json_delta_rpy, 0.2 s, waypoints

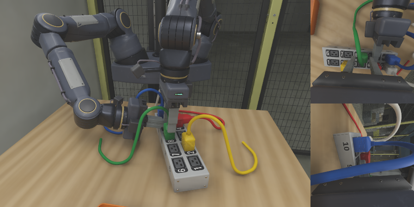R 532 15 56, -17 95 -27, -5 26 96, 0. L 577 20 89, 1 -7 -100, -99 -17 0, 43. Camera 1026 -1 380, -89 -3 -46, -2 100 -2

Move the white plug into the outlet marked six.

{"right": {"position": {"x": -0.5, "y": -1.3, "z": -18.1}, "rotation": {"roll": -2.4, "pitch": -0.6, "yaw": -0.1}}, "left": {"position": {"x": -5.6, "y": 4.8, "z": 38.3}, "rotation": {"roll": -1.1, "pitch": -0.1, "yaw": 0.0}}}
